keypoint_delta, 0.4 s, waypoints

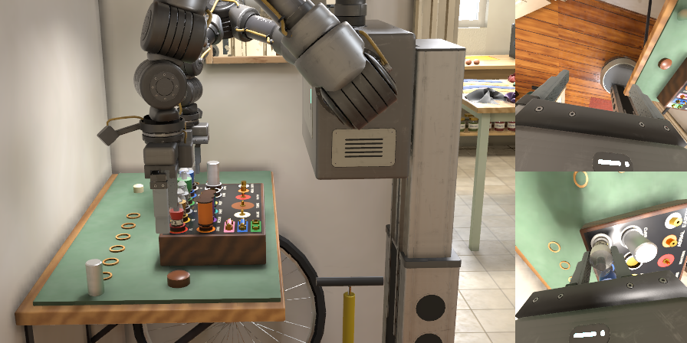R -190 503 1721, 0 100 0, 100 0 0, 36. L -151 370 1022, 0 100 0, -1 0 100, 110. Base. Camera 644, 0 29 96, 100 2 0

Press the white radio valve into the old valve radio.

R500511500510500500490500500 L500500500 B500500500
